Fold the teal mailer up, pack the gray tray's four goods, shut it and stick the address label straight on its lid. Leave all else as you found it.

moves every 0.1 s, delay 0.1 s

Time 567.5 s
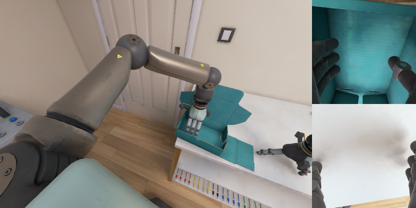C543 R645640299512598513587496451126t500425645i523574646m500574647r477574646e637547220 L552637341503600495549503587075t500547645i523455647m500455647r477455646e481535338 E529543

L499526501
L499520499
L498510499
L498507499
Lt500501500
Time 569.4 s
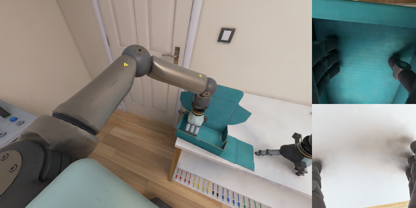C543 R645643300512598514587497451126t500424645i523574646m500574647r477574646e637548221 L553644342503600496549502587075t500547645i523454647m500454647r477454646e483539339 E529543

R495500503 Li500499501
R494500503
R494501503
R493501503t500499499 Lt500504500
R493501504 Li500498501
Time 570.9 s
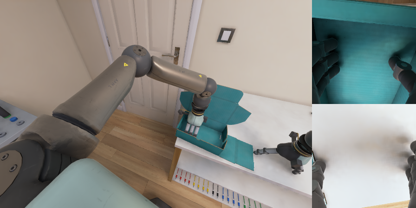C543 R643642301511598514586497450126t500430647i523574646m500574647r477574646e636548223 L553644342502600496549502587076t500547645i523454646m500454647r477454646e483539339 E529543

R490478505t500481490
R487476507t500480490 Lt500505500
R484478509t500479489
R481480511t500478489e496488509
R477483513t500477488e494484513 Lt500506501
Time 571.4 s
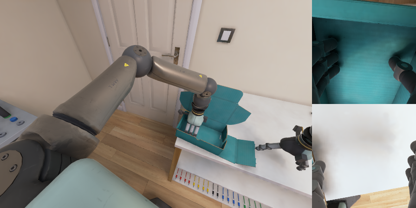C543 R639631303512598514586497450126t500429647i523574646m500574647r477574646e635542224 L552644342502600496549503587076t500547644i523453646m500454647r477454646e483539339 E529543

R475487514t500477488e492483517
R490491507e494484510
R512500494t500496497e500492495 Lt500506501
R524512486t500501500 Li500498502
R524523486t500504503 Lt500506501
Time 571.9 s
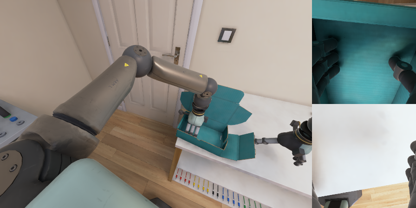C543 R639630303512598513587496451126t500410637i523574646m500574647r477574646e635537224 L553644342503600496549502587076t500548645i523454646m500454647r477454646e484539339 E529543

R516529492t500507504
R506529497t500509505
R494522504t500511506 L498510499
R480510511t500509504
R469501517t500506503 Lt500506500
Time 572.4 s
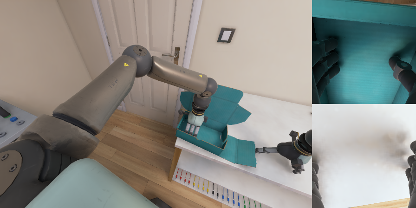C543 R639642303511598514587497451126t500422644i523574646m500574647r477574646e635543226 L553644342502600496549502587076t500548645i523454647m500454647r477454646e483539339 E529543

R467499518
R470497517502500501500i500499500m500499500r500499500
R475494514505499505500t500501500 Li500497501
R481492511506498507500t500503499i500497500m500497500r500497500
R488494508506498508500t500504501i500497501m500498501r500497501
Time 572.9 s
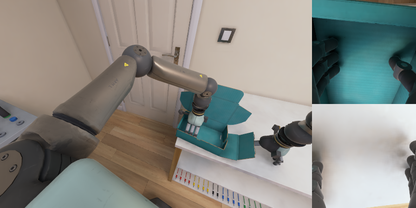C543 R626640311506598519587504452126t500427646i523573647m500572647r477573646e634544230 L553644342502600496549502587076t500548645i523454647m500454647r477454646e484539339 E529543

R492495506506498508500t500510503i500493502m500494502r500493502
R494497504505498507500t500518504i500489503m500489503r500489503
R494497503505499505500
R495497503504500504500t500517502i500491502m500491502r500491502
R495497503504500504500t500508500i500496500m500496500r500495500
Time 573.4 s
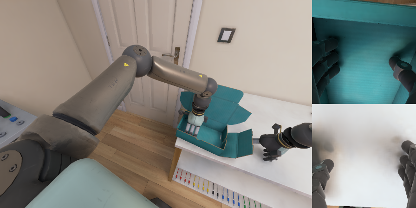C543 R622638314494596529587519455097t500446650i523561650m500561650r477561650e636546224 L553644342502600496549502587076t500548645i523454647m500454647r477454646e484539339 E529543

R495498503504500504500t500509499i500494500m500495500r500494500
R494498503504500504500t500503498i500497499m500497499r500497499 Li500496501
R495498503503500504500t500508498i500494499m500494499r500494499
R495498503503500504500t500504498m500495499
R494498503504499504500t500509497i500492499m500492499r500492499
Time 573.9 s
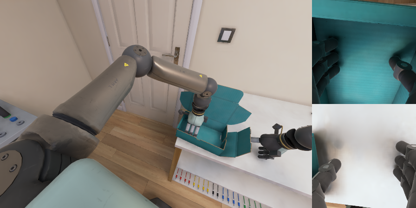C543 R620637315487593535585528457078t500457649i523553649m500553649r477552649e637548220 L553644342502600496549502587076t500548645i523454647m500454647r477454646e484539339 E529543

R494498503504499505500t500505497i500494499m500494499r500494499
R494498503504500506500t500506497i500492499m500493499r500493499 Lt500506499
R493498504505500506500t500500498i500495499m500495499r500496499 Li500496500
R492498503505500505500t500481499i500505499m500504499r500505499
R493497503504500505500t500483499i500502499m500501499r500502499
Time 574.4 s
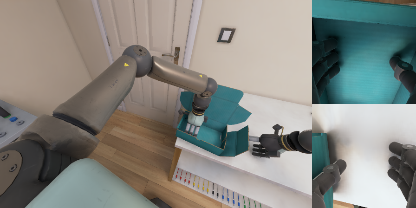C543 R616636317478588543582540460067t500461646i523545647m500546648r477545647e638551215 L553644342502600496549502587077t500549644i523453646m500454647r477454646e484539339 E529543

R493497504504500506500t500481498i500504499m500504499r500504499
R493498504505500506500t500491498i500498500m500499500r500498500 Lt500504500i500496501
R493498504505500506500i500499500m500499500 Lt500504501
R491497505506500508500t500505500i500496500m500497500r500496500 Li500496502
R489495506507500510500i500499500m500499500r500499500 Lt500503501
